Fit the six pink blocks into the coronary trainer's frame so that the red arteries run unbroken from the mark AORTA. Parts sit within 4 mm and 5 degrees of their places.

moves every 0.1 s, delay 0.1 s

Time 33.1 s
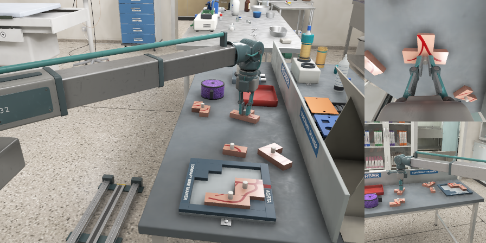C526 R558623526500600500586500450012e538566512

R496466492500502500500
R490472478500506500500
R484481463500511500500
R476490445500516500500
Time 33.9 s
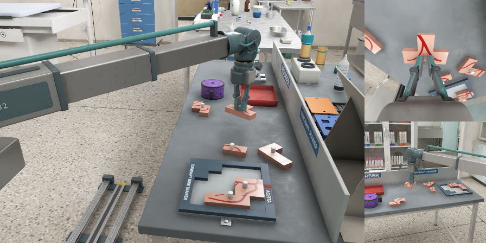C526 R549610505500600500573500432012e528555491

R465500419500523500500
R464500419499523500500
R464500419499524500500
R464500419499524500500
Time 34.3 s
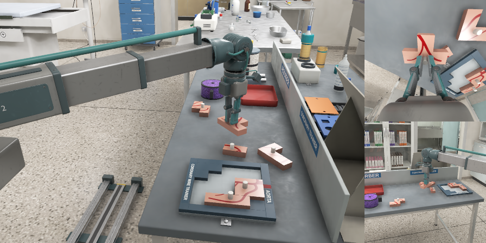C526 R536610475500600500551500414012e512555460

R464500420500524500500
R464499420500523500500
R465499420500523500500
R465499420499523500500
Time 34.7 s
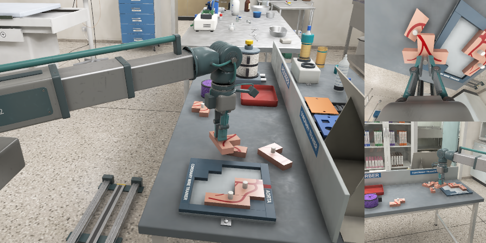C526 R524610449500600500526500404012e500555436

R466500422499523500500
R468500429499521500500
R473500440500518500500
R481501457500513500500
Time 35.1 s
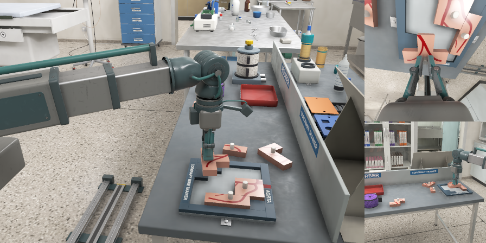C526 R514610425500600500502500400012e488555416

R488502474
R494506487
R498510495
R500513498500501500500
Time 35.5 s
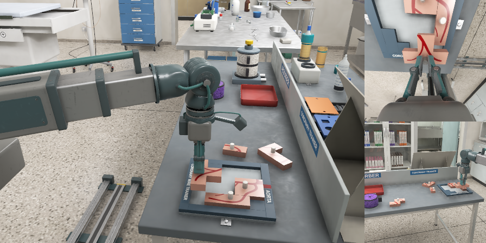C526 R510611416500600500493500400012e485556410

R500513499
R500511500
R500507500
hold
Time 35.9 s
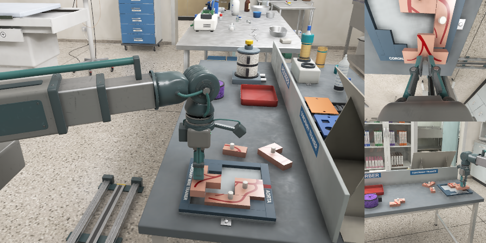C526 R509615416500600500492500400012e485559410

hold
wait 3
R499500500
R499501500
R499502501500501500500
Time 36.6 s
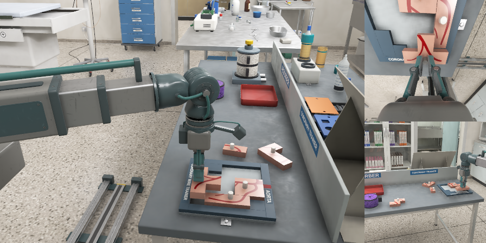C526 R509616416500600500492500400012e485560410

R500503501
R500504500
R500506500
R500506500
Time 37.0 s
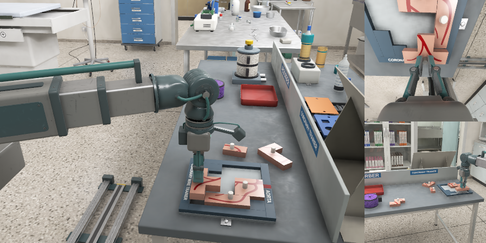C526 R509617416500600500491500400012e485561410

R500507500
R500507500
R500507500
R500506500
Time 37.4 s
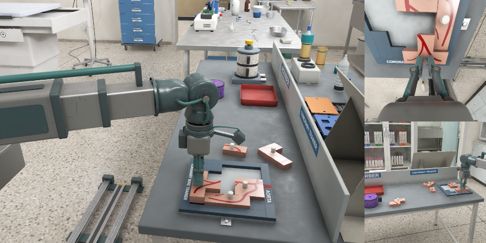C526 R509620416500600500491500400012e485563410

R500505500
R500505500
R499504500
R499504500
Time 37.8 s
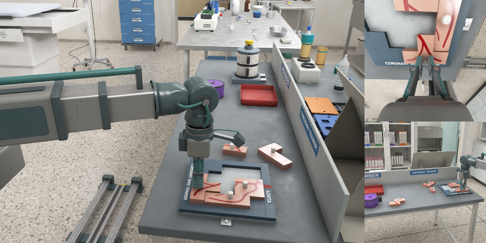C526 R509622416500600500491500400012e485565410

hold
R500502500
hold
hold
R500501500500500500513
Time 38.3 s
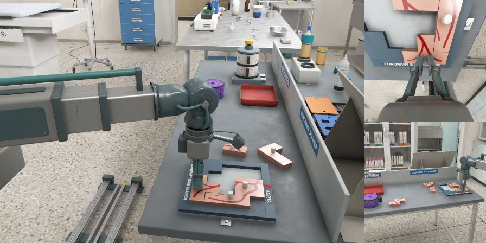C526 R509622416500600500491500400012e485565410

hold
hold
hold
hold
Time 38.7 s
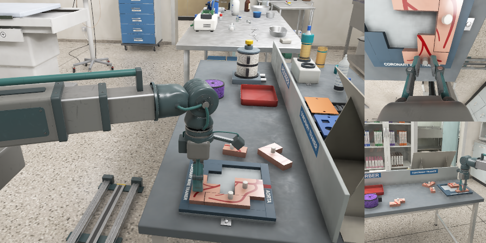C526 R509623416500600500491500400025e485566410

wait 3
R500498500
R500495500
R500487500
R500480500
R502475502
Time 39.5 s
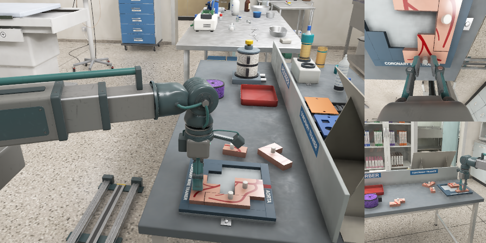C526 R509621416500600500491500400025e485564410

R504474507
R511480518
R518486531500500500507
R527493546
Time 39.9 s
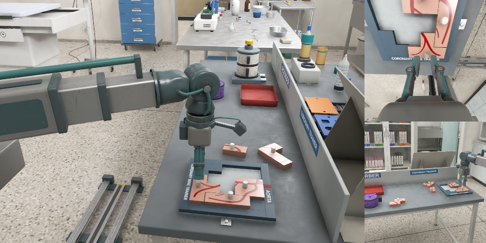C526 R511613419500600500491500400025e488557414

R533497558
R537499565
R539500568
R539501568500501500500
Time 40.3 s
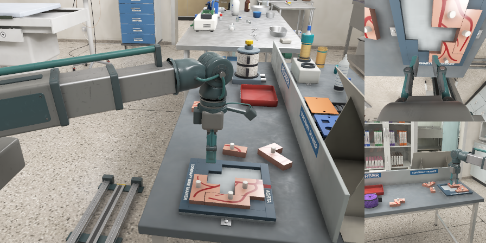C526 R520612434500600500491500400032e496556426

R538503567
R534508561
R529513552
R521516537
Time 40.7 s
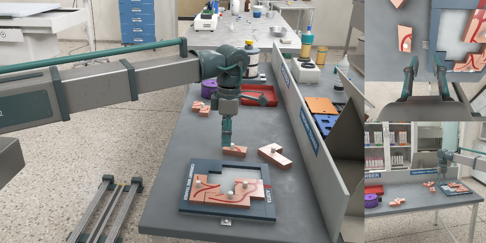C526 R532613456500600500491499400032e510557446

R513517522
R506514511
R502509504
hold
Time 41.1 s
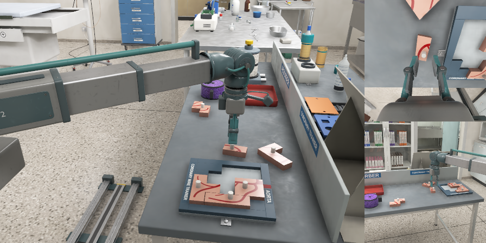C526 R538618465500600500491500400032e515561455

R500502500
hold
hold
hold
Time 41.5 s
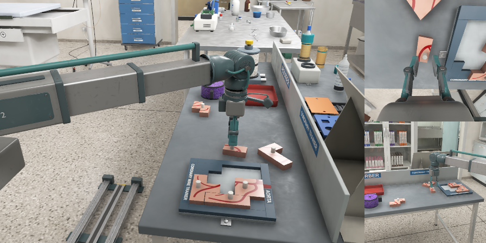C526 R538619466500600500491500400032e515562455

hold
R500502501
R500506501
R500510501
R501513500
R501513500
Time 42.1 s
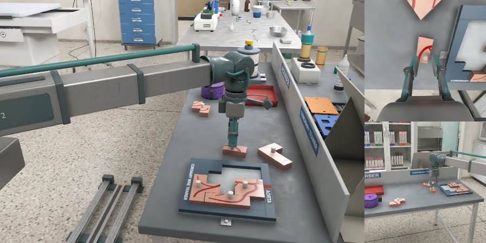C526 R538621466500600500491500400032e515565455

R500511500
R500507500
hold
hold
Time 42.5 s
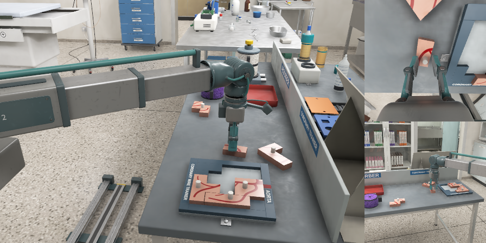C526 R538624466500600500491500400032e515567455

R500501500500500500468
hold
hold
hold
hold
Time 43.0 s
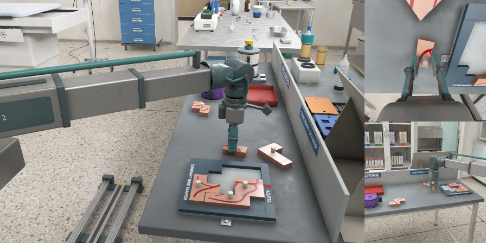C526 R538625466500600500491500400026e515567455

hold
hold
hold
R500497500
R500493500
